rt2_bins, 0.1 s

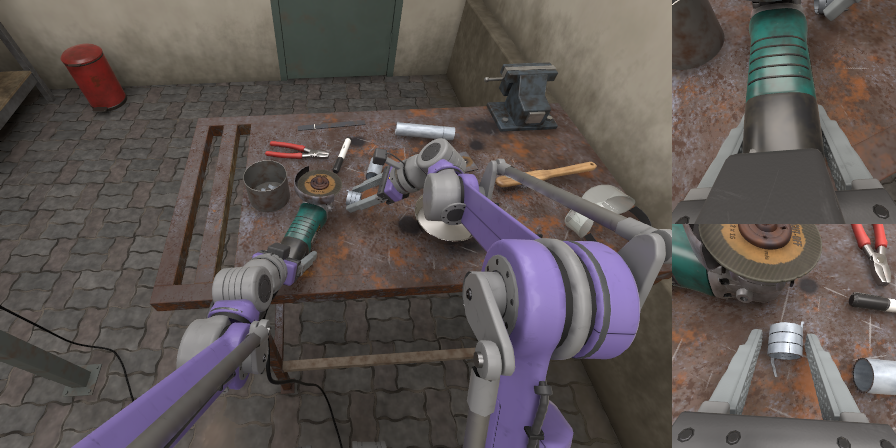R 579 -87 24, 29 63 -72, 94 -34 7, 46. L 441 51 17, 68 -28 -67, -37 -93 1, 59. Camera 32 -5 665, 59 -4 -80, -7 -100 0

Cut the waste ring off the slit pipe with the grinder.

0 128 129 127 128 128 128 109 129 128 128 131 132 128 33
